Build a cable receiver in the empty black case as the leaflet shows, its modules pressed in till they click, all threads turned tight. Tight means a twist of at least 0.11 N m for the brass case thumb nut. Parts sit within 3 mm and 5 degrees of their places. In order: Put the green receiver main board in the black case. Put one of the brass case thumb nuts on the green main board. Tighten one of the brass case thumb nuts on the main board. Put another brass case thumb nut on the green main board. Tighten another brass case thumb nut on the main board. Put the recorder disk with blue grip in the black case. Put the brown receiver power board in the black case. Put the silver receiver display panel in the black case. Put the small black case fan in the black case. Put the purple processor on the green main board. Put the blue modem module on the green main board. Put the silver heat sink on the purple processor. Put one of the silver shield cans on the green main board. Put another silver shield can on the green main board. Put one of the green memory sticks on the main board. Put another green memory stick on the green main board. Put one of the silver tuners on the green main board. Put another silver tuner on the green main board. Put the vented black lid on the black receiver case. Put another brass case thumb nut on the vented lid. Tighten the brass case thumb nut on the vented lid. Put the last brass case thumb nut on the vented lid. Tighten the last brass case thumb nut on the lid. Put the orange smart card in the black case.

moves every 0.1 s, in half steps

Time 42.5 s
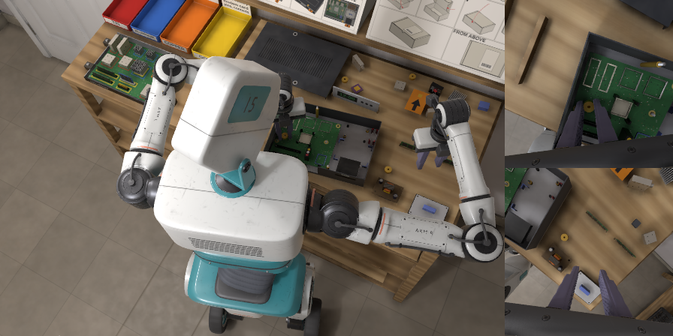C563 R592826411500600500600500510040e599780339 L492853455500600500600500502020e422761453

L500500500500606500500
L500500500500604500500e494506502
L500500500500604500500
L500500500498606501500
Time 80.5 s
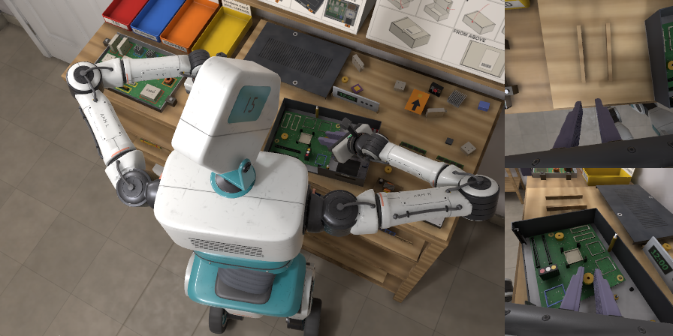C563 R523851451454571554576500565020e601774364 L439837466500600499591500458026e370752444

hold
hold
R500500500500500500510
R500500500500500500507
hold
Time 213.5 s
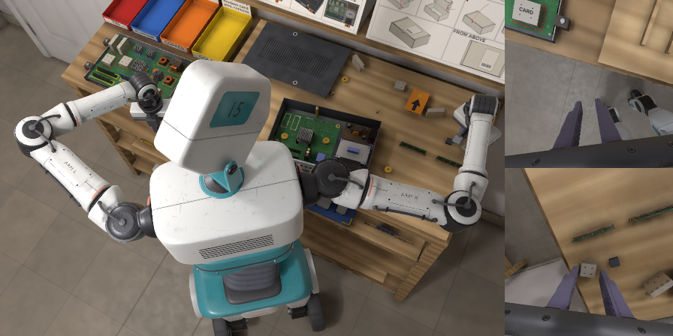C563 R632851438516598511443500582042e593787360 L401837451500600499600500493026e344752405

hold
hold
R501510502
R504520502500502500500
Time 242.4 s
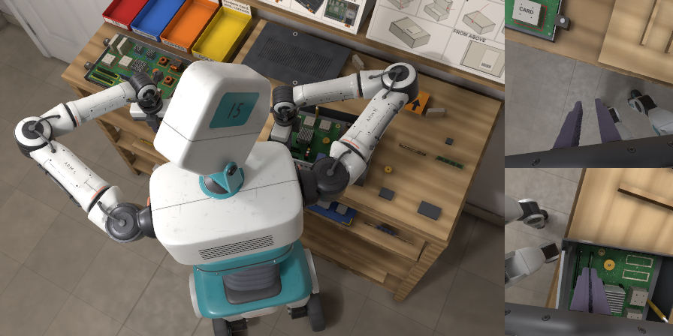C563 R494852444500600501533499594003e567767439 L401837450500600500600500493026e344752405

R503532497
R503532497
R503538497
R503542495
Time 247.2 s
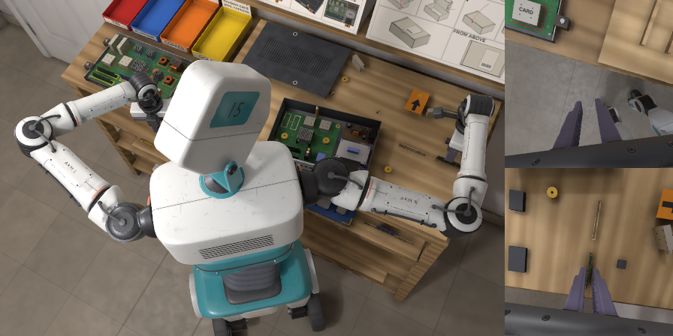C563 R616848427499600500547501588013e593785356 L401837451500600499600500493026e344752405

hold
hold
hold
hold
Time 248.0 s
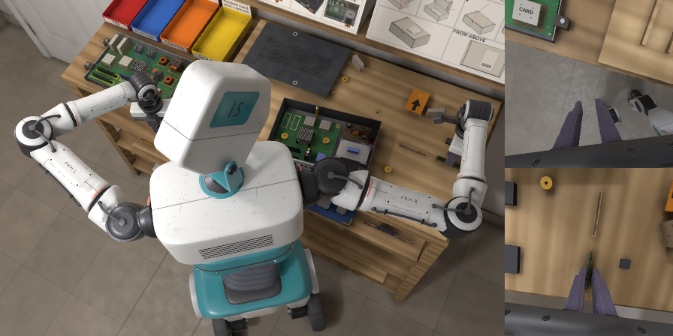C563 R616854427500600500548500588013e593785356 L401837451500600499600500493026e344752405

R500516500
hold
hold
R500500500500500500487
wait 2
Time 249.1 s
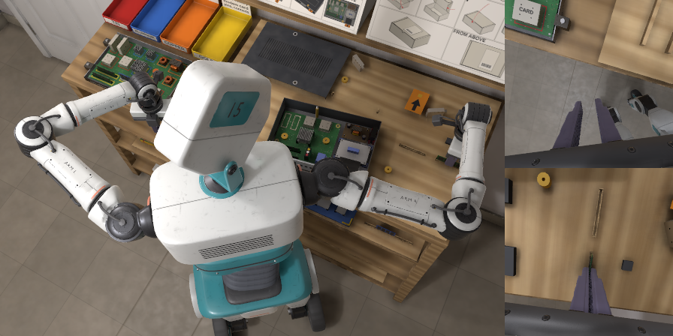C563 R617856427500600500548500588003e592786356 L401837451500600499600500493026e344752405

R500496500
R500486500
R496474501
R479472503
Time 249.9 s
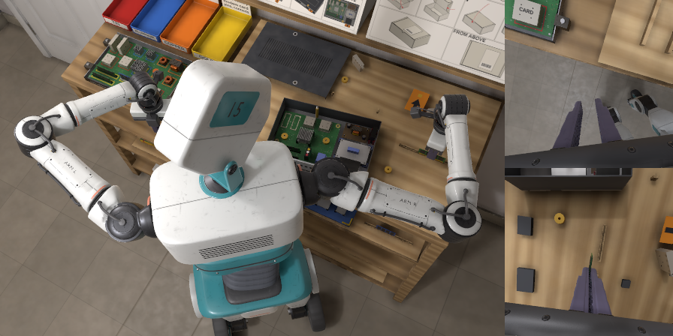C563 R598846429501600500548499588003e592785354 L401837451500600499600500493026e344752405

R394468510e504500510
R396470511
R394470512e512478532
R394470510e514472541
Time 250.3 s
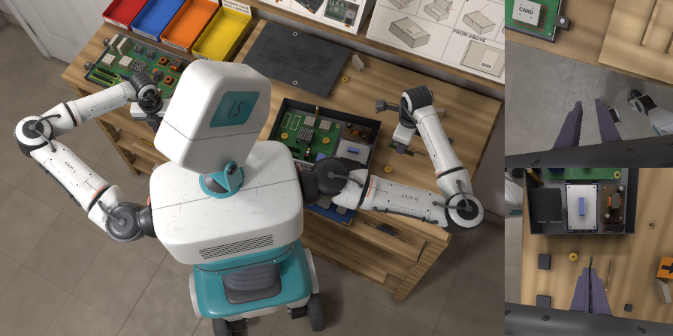C563 R575839431501600500548499588003e593783358 L401837451500600499600500493026e344752405

R394470510e513482555
R393474511498498501500
R393478514500496503500
R391486512500494503500
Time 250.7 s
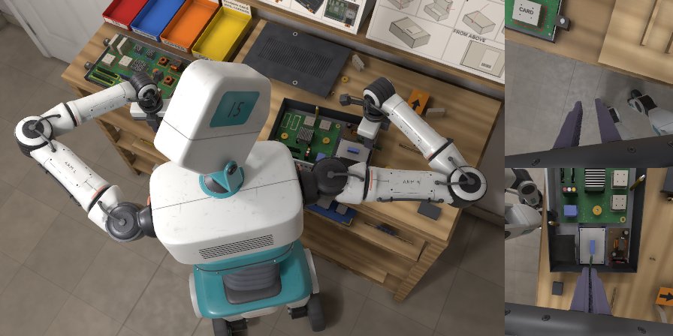C563 R551833433501600500546500589003e596779373 L401837451500600499600500493026e344752405

R390492511500492503500
R390496511500490503500
R391500512500490503500
R391502512500490500500
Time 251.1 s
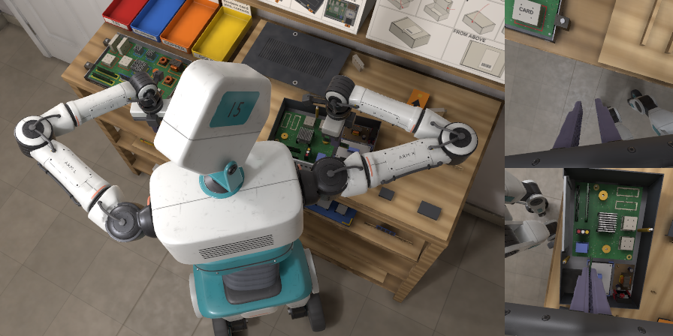C563 R527833436501600500540500592003e595772398 L401837451500600499600500493026e344752405

R390506514501490502500e447466631
R391518512500492503500
R396530511500494503500
R401544512
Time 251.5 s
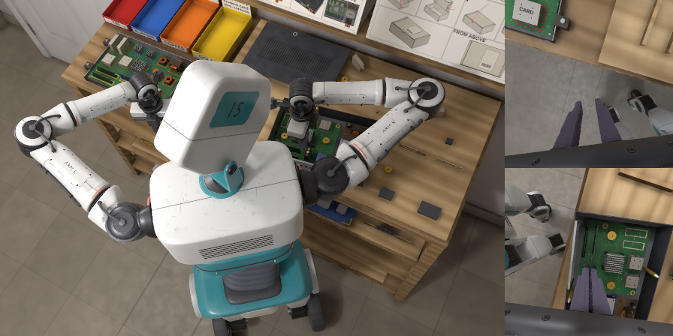C563 R504838438501600500535500594003e580766427 L401837451500600499600500493026e344752405

R411552511
R438550508
R466540506
R487522503
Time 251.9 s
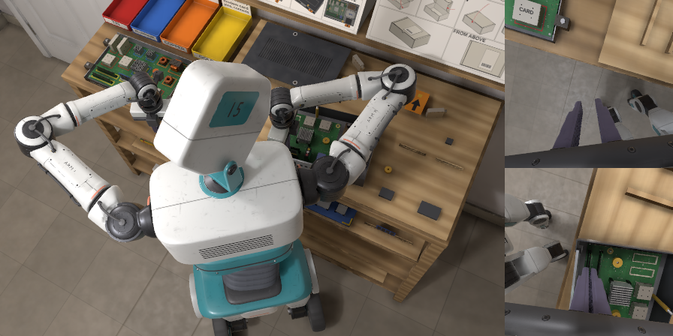C563 R492847439501600500535500594003e567769440 L401837451500600499600500493026e344752405

R497508503
hold
hold
R500510497
R500520494500498500500
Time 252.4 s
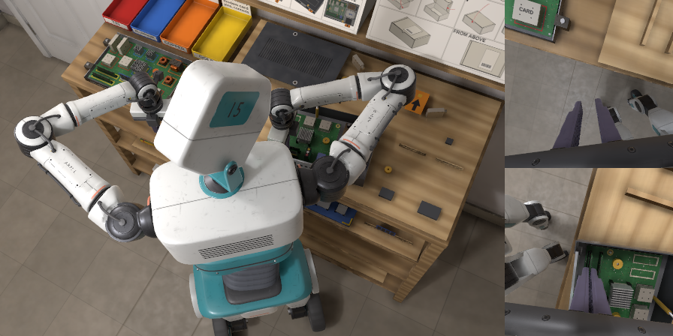C563 R492849439500600500535500594003e566770440 L401837451500600499600500493026e344752405

R499520496
R499518498
R502520499e498504501
R502526499e501504502
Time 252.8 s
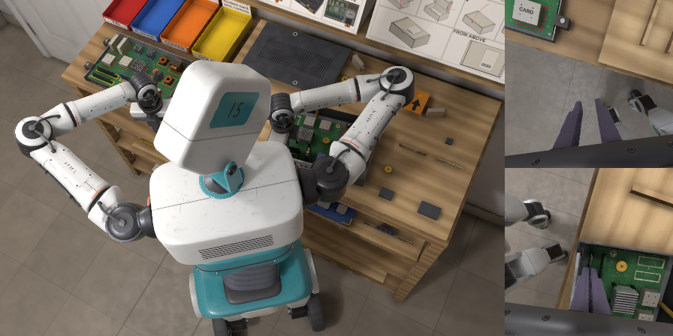C563 R492852438500600501534499594003e566772441 L401837450500600500600500493026e344752405

R503532497
R502534496
R503536495
R503542495
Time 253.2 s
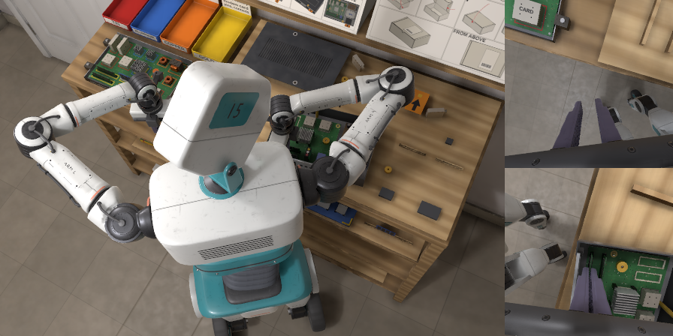C563 R492852438500600502534498594003e566772441 L401837450500600500600500493026e344752405

hold
R500502503500500500500 L501502504
hold
R500500503
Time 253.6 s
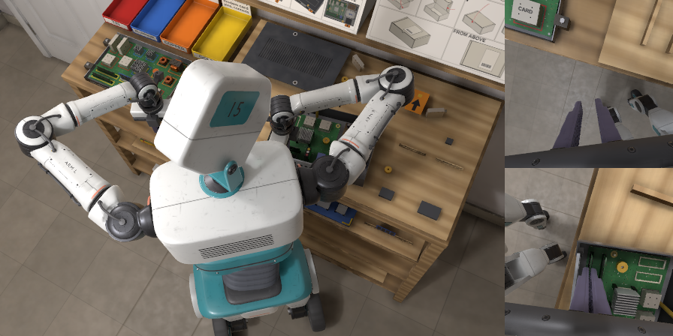C563 R492853439500600502534499594003e566772441 L401838451500600499600500493026e344752405

hold
hold
R500502503497500500500
R500504503
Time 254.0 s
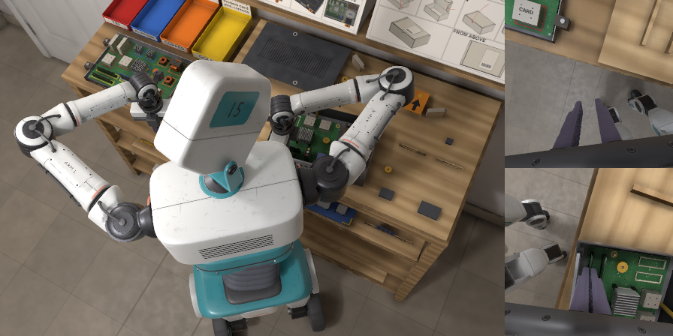C563 R492853439500600501534499594003e566772441 L401837451500600500600500493026e344752405

R500500503
R500496503
hold
R500494503
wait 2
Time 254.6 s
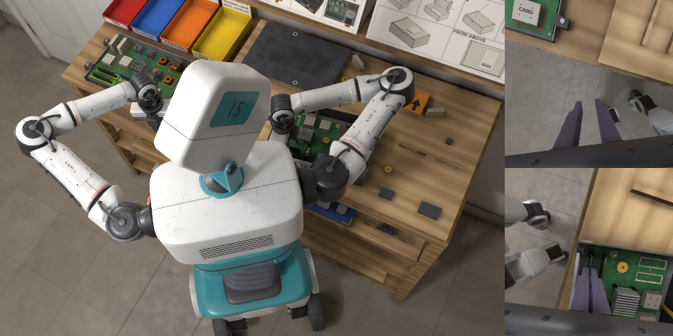C563 R492853439500600500534500594003e566772440 L401837451500600499600500493026e344752405

R501494502502500499510
hold
hold
hold
hold
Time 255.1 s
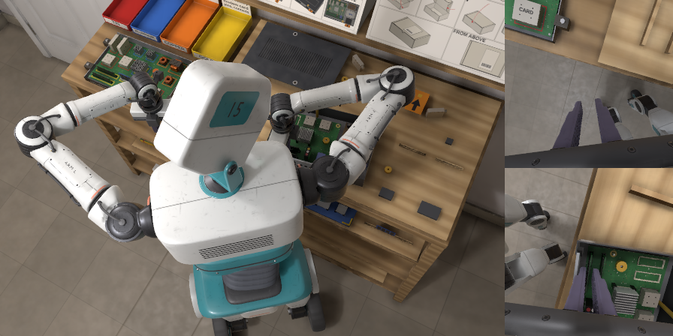C563 R492852439500600501534499594013e566772440 L401837451500600499600500493026e344752405

R500488500
R499470498
R499462498
R500464500499504498500
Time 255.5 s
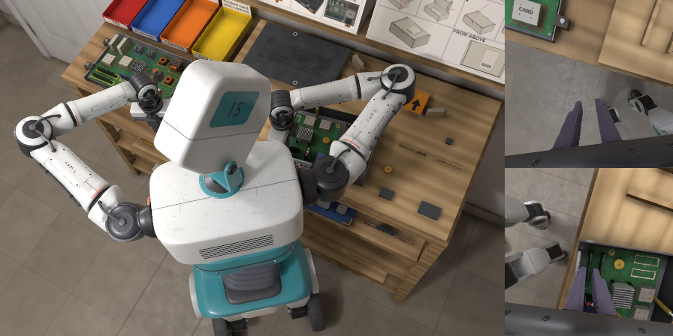C563 R492846439500600501534499594013e566769440 L401837451500600499600500493026e344752405

R501476502498538501500
R500492500498580501500e503494497
R502500499500602500500e496494501
R500500500500608500500
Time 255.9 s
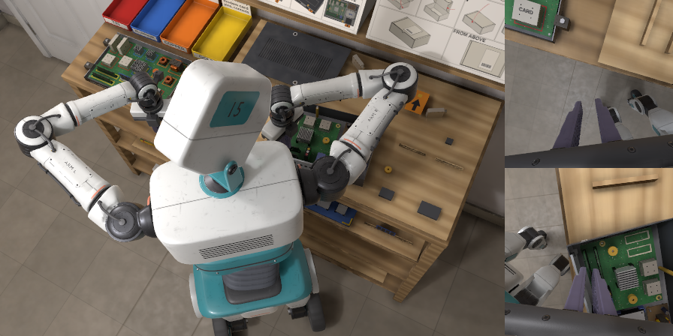C563 R492843439500600500576500565013e567767440 L401837451500600499600500493026e344752405

R497500500500608500500
R500500500500608500500
R500500500500608500500e503496500
R503502500500606500500
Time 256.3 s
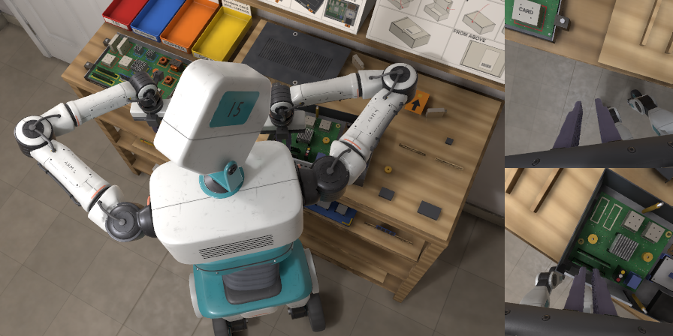C563 R492843439500600500599500488013e567768440 L401837451500600499600500493026e344752405

R517500504503574500500
R539500508506534498512
R570498516507518496500
R595496521510518494500
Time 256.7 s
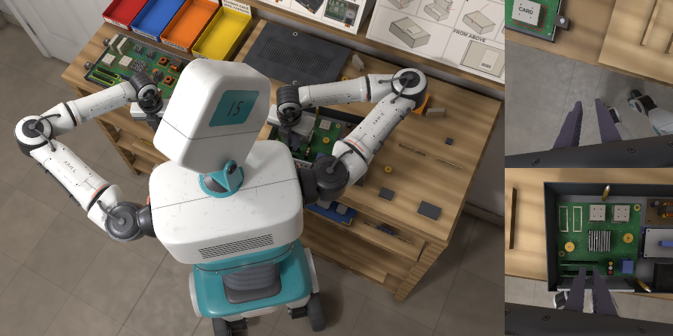C563 R501843441502600504588500452013e574768433 L401837451500600499600500493026e344752405

R606496522512518492500
R609496525511520491500
R609496525512520489500
R609496527512522489500
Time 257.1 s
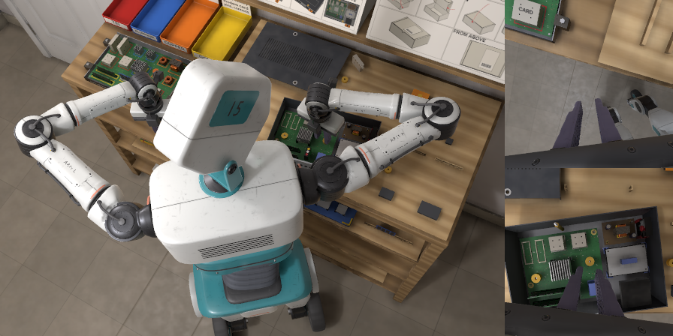C563 R525842446509599512579500439025e589771412 L401837451500600499600500493026e344752405

R604498529512526487500
R598498531515528484500
R591498532514530483500
R586498531514530483500
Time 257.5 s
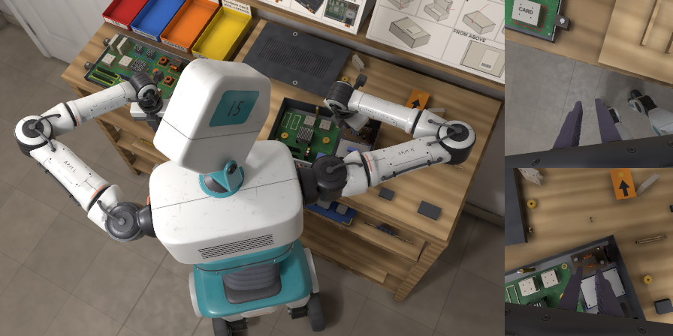C563 R547842453522596518564500423025e594773398 L401837451500600499600500493026e344752405

R583498531513530481500
R582496530511532480500
R580496528511530480500
R580498525510530481500
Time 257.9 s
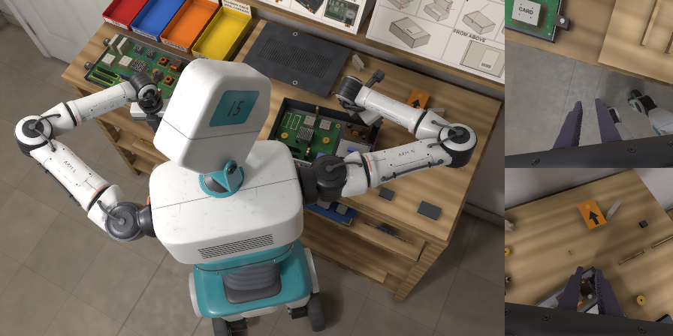C563 R566841459540589520544500410025e595773397 L401837451500600499600500493026e344752405

R581500514509530479500
R581504501507530478500
R580508486506530479500
R581510474506530479500
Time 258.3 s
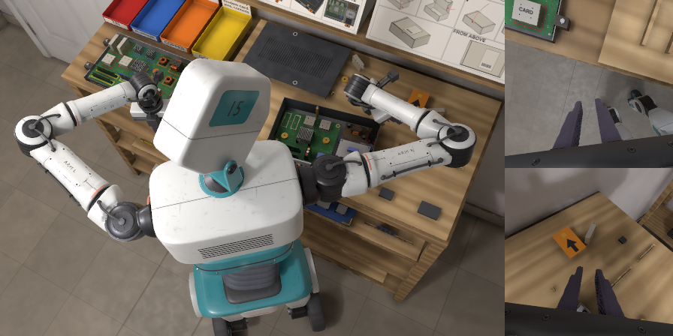C563 R584842460557581512522499402025e595773397 L401837451500600499600500493026e344752405

R582512479504530478500
R584512490503530479500
R578508525501520486500
R565502563499510493500
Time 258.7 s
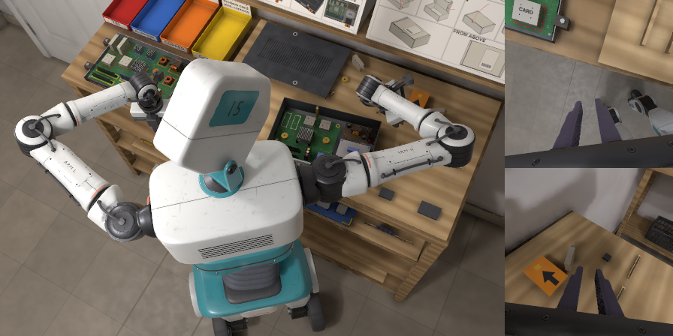C563 R602844459570572501501500400025e594774399 L401837451500600500600500493026e344752405

R545500567499504496500
R527500553e489496533 Le502500499
R513498531
hold
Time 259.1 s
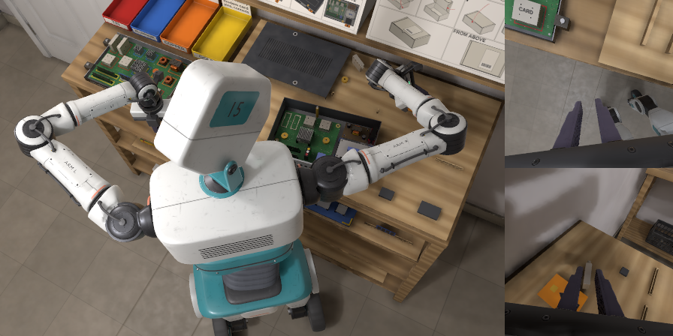C563 R610844471571570499499499400025e592774406 L401837451500600499600500493026e344752405

hold
hold
hold
R500500500
R503504500
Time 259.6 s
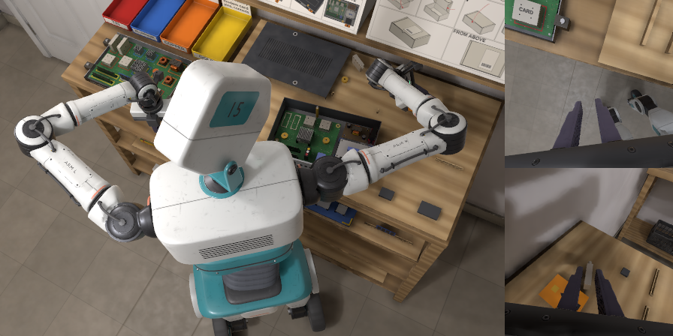C563 R610844471571570499499500400025e592774406 L401837451500600499600500493026e344752405

R509512498501500502500
R514522498501502502500
R517526498
R516526500
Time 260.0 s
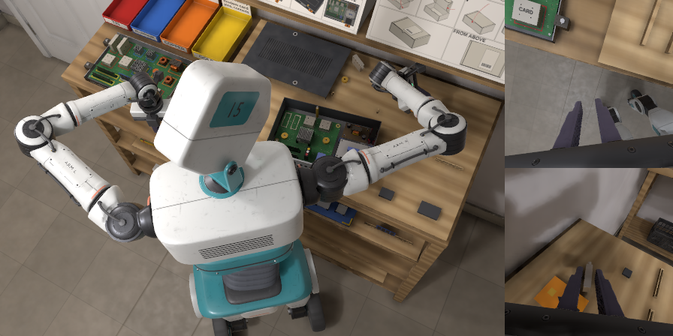C563 R612849470571571499498500400025e592774406 L401837451500600499600500493026e344752405

R513522499
R508516501
R504508502
hold
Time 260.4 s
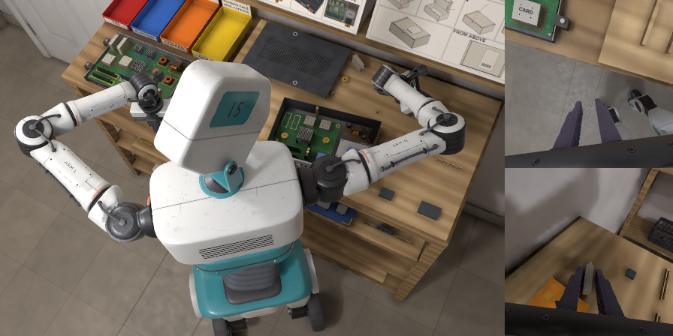C563 R615852470571571499498500400025e592775407 L401837451500600499600500493026e344752405

R500500500
R500500500500500500475
hold
hold
hold
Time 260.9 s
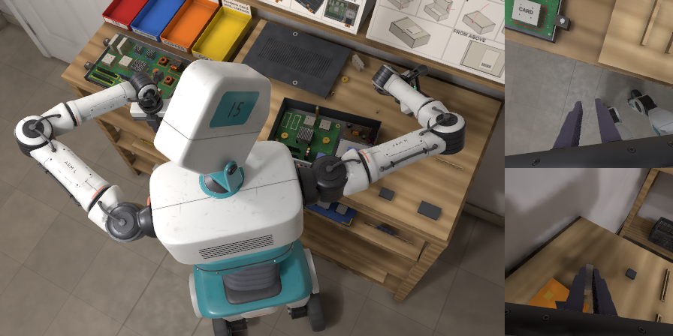C563 R615852471571571499499500400013e592775407 L401837451500600499600500493026e344752405

hold
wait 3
R496494495
R485482489500496497500
R469470477500494494500
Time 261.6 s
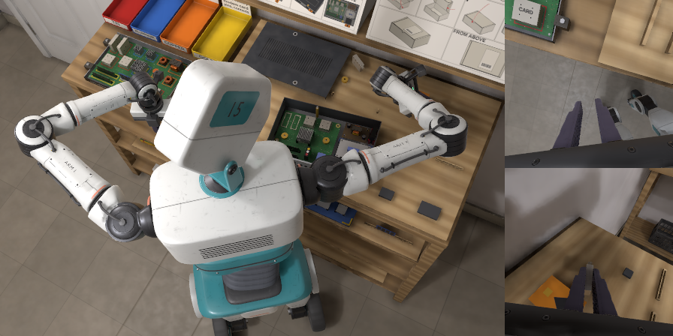C563 R612850469572570501501500400013e592775405 L401837451500600499600500493026e344752405

R446462457501490492500
R429458445501488489500
R423458442499486487500
R418462449499488493500
